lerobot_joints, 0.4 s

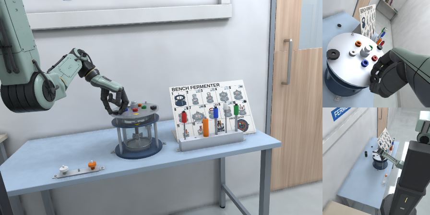R joints -78 2 107 -39 -104 77, 283 376 220, 0 0 -100, 98 -18 0, 24, tips 17 33 148, 32 74 150, 6 77 150, -14 52 67. Torso joints 824. Base. Camera 321 -535 439, 17 95 -24, 98 -20 -8
{"j1.pos": -78.4, "j2.pos": 1.8, "j3.pos": 107.4, "j4.pos": -38.6, "j5.pos": -104.2, "j6.pos": 77.4, "grip.pos": 21, "thumb_x.pos": 17.2, "thumb_y.pos": 32.6, "thumb_z.pos": 148.2, "index_x.pos": 31.7, "index_y.pos": 73.7, "index_z.pos": 149.8, "middle_x.pos": 5.8, "middle_y.pos": 77.1, "middle_z.pos": 150.1, "ring_x.pos": -13.9, "ring_y.pos": 52.1, "ring_z.pos": 67.3, "t1.pos": 824.3, "forward.pos": 0.0, "left.pos": 0.0, "turn_left.pos": 0.0}

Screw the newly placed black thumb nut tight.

{"j1.pos": -78.4, "j2.pos": 1.8, "j3.pos": 107.4, "j4.pos": -38.5, "j5.pos": -104.4, "j6.pos": 77.2, "grip.pos": 38, "thumb_x.pos": 19.1, "thumb_y.pos": 24.9, "thumb_z.pos": 148.1, "index_x.pos": 30.7, "index_y.pos": 87.9, "index_z.pos": 150.1, "middle_x.pos": 7.3, "middle_y.pos": 86.4, "middle_z.pos": 150.1, "ring_x.pos": -13.8, "ring_y.pos": 49.6, "ring_z.pos": 76.9, "t1.pos": 824.3, "forward.pos": 0.0, "left.pos": 0.0, "turn_left.pos": 0.0}
